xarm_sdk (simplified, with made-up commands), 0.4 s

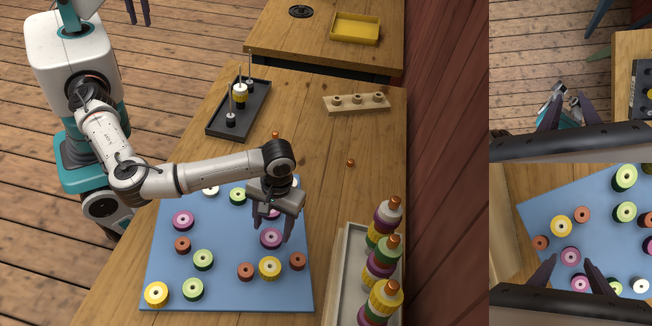R 358 -659 65, 0 0 -100, -59 81 0, 68. L 283 193 239, 1 0 -100, 79 -62 1, 40. Base. Camera 76 -1103 870, 29 62 -73, 91 -42 0
right.set_servo_cartesian([358.3, -659.4, 65.0, -179.9, 0.0, -144.1])
right.set_gripper_position(452)
left.set_servo_cartesian([283.2, 192.7, 239.2, 179.5, -0.4, 51.9])
left.set_gripper_position(268)
base.move(0.0, 0.0, 0.0)

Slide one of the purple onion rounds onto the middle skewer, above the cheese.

right.set_servo_cartesian([357.9, -658.1, 38.7, -179.8, 0.0, -144.1])
left.set_servo_cartesian([283.1, 192.8, 239.2, 179.5, -0.4, 51.8])
